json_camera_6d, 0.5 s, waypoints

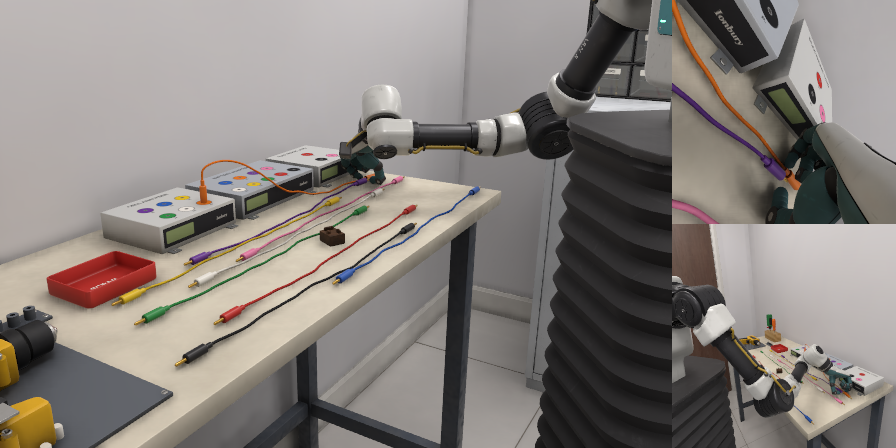R 70 -90 1428, 34 72 60, -69 -24 68, 13, tips 17 27 106, 17 66 108, 6 44 74, -10 40 66, -21 40 59. Base. Camera 390, -1 -94 -33
{"arm": {"position": [0.070, -0.090, 1.428], "rotation": [-0.632, 0.652, -0.419, -0.694, -0.235, 0.680], "gripper": 0.013, "thumb": [0.017, 0.027, 0.106], "index": [0.017, 0.066, 0.108], "middle": [0.006, 0.044, 0.074], "ring": [-0.010, 0.040, 0.066], "little": [-0.021, 0.040, 0.059]}, "base": [0.000, 0.000, 0.000]}

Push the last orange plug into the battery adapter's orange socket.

{"arm": {"position": [0.068, -0.089, 1.431], "rotation": [-0.630, 0.653, -0.421, -0.696, -0.234, 0.678], "gripper": 0.013, "thumb": [0.017, 0.028, 0.106], "index": [0.017, 0.066, 0.107], "middle": [0.006, 0.044, 0.074], "ring": [-0.010, 0.040, 0.066], "little": [-0.021, 0.040, 0.059]}, "base": [0.000, -0.001, 0.000]}
